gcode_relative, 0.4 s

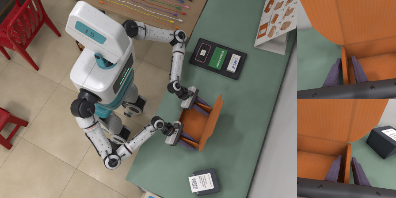R 590 -109 883, 83 2 -56, 3 -100 2, 32. L 589 113 884, 83 1 -55, 0 -100 -2, 32. Base. Camera 568 -503 2422, -19 33 -93, 91 42 -4

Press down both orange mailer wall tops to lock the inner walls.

T1 G91 G1 X-30.4 Y-2.8 Z71.5 A0.9 B7.5 C1.8 S32.4
T2 G91 G1 X-34.3 Y1.2 Z71.8 A-0.9 B7.4 C-0.1 S32.4
